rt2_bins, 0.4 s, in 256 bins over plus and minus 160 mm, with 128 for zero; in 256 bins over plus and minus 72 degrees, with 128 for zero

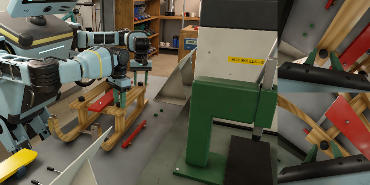R 504 -15 982, 0 0 -100, -86 52 0, 43. L 485 263 981, -1 0 -100, -92 -38 1, 43. Base. Camera 972 -900 1436, -36 85 -38, 92 40 1

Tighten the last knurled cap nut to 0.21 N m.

0 128 128 128 128 128 55 255 128 128 128 128 128 55 255 128 128 128
